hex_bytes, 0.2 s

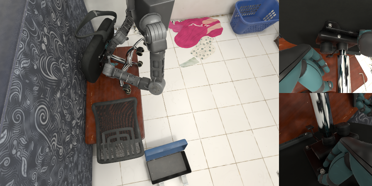R -256 1150 856, -54 45 71, -31 68 -67, 10, tips 15 29 124, 15 65 125, 6 43 74, -10 40 66. L -191 1172 672, 53 62 57, 82 -55 -16, 22, tips 15 -29 124, 21 -66 126, 4 -66 125, -12 -66 122. Base. Camera 1839, 1 94 34, 100 -1 0

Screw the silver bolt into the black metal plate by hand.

800800800800800800E44800800800800800800800800800800800800800800800800800800C49800800800800800800800800800800800800800800800
